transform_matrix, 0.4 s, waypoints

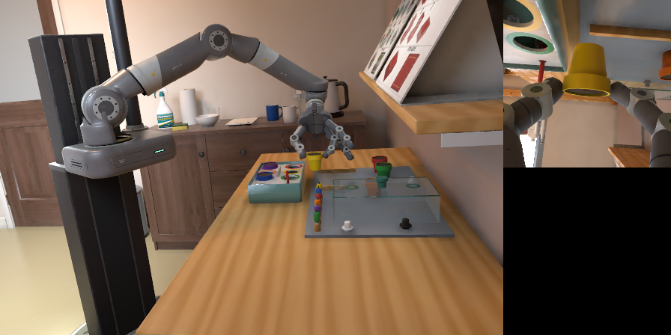R 465 462 120, 40 -65 -65, 84 54 -2, 47, tips 0 -37 176, 30 109 168, 0 33 178, -30 109 168. Base. Camera 1184 -564 422, -67 69 -26, 73 68 -9
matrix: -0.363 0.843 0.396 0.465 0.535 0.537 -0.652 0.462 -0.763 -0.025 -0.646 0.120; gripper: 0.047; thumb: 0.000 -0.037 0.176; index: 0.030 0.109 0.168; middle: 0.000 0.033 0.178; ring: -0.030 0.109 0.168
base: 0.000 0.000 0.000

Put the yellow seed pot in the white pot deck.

matrix: -0.100 0.992 0.076 0.431 0.631 0.122 -0.766 0.456 -0.769 -0.029 -0.638 0.119; gripper: 0.033; thumb: 0.000 -0.033 0.175; middle: 0.000 0.028 0.176
